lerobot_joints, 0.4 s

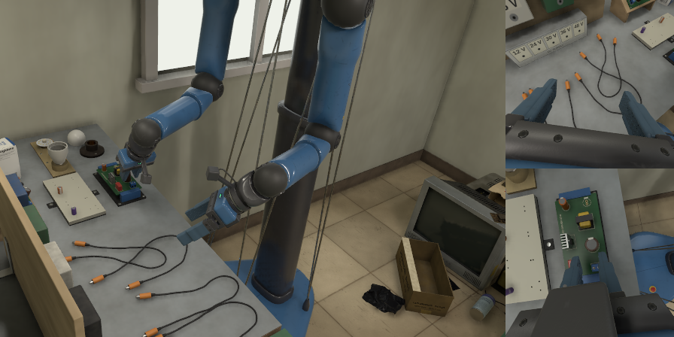R joints -23 3 91 -27 -107 113, 414 -181 75, -5 -50 -87, -100 9 0, 27. L joints 19 -11 113 43 -75 110, 481 198 170, 59 -50 -64, -72 -68 -13, 94. Torso joints 832. Base. Camera 1019 887 901, -61 -58 -54, -73 67 11
{"right_j1.pos": -22.9, "right_j2.pos": 2.7, "right_j3.pos": 90.9, "right_j4.pos": -27.3, "right_j5.pos": -106.9, "right_j6.pos": 113.2, "right_grip.pos": 29, "left_j1.pos": 18.9, "left_j2.pos": -11.0, "left_j3.pos": 113.0, "left_j4.pos": 42.9, "left_j5.pos": -75.4, "left_j6.pos": 110.0, "left_grip.pos": 100, "t1.pos": 832.4, "forward.pos": 0.0, "left.pos": 0.0, "turn_left.pos": 0.0}

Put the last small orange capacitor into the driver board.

{"right_j1.pos": -14.8, "right_j2.pos": 11.0, "right_j3.pos": 81.0, "right_j4.pos": -28.6, "right_j5.pos": -101.7, "right_j6.pos": 106.6, "right_grip.pos": 29, "left_j1.pos": 18.9, "left_j2.pos": -11.0, "left_j3.pos": 113.0, "left_j4.pos": 42.9, "left_j5.pos": -75.4, "left_j6.pos": 110.0, "left_grip.pos": 100, "t1.pos": 832.4, "forward.pos": -0.1, "left.pos": 0.0, "turn_left.pos": 0.0}
